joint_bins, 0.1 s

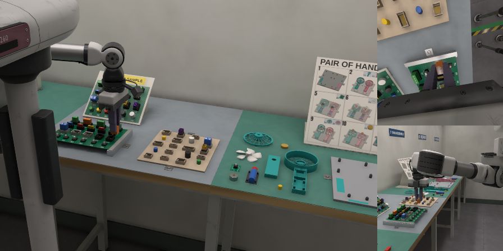R joints -50 102 87 121 78 86 22, 645 -80 879, 0 0 -100, -100 4 0, 15. Torso joints 561. Camera -449 -550 1427, 89 19 -41, 23 -97 5

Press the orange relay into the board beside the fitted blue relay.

117 127 128 127 129 129 140 0 128
